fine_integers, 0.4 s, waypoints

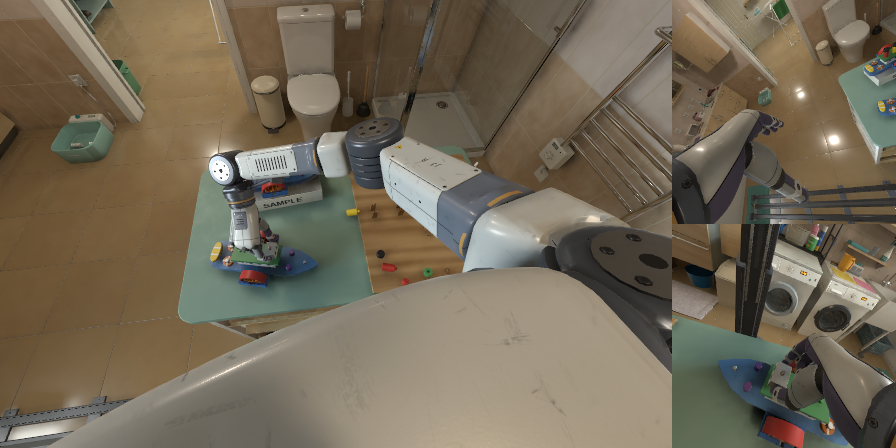R 430 24 99, -14 -23 -96, -88 48 2, 17, tips 16 25 124, 16 70 125, 6 45 63, -10 43 56, -22 42 51. L 338 506 531, 0 0 -100, -100 0 0, 96, tips 15 12 123, 21 -106 124, 4 -106 125, -13 -107 122, -28 -104 102. Base. Head -23 60. Camera 112 -25 706, 46 -20 -87, -39 -92 0
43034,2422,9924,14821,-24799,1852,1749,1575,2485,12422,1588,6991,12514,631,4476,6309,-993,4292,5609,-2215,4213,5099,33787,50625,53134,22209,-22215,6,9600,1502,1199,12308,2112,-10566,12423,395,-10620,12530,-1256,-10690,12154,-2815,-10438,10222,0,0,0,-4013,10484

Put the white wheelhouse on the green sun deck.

43044,2423,9026,14834,-24814,1859,221,1721,4518,11836,1820,4992,11915,631,4426,6373,-1009,4274,5598,-2162,4170,5092,33766,50576,53159,22210,-22219,6,9600,1502,1199,12308,2112,-10566,12424,395,-10620,12530,-1256,-10690,12154,-2815,-10438,10222,2,10,0,-3991,10476
